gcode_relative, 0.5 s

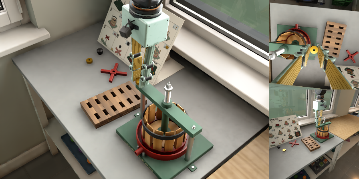R 790 152 232, -7 1 -100, 7 100 0, 29. Base. Camera 319 -409 906, 44 55 -71, 78 -63 -1

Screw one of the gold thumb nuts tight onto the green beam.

G91 G1 X10.5 Y-0.7 Z-6.9 A-0.3 B0.0 C-5.3 S18.0
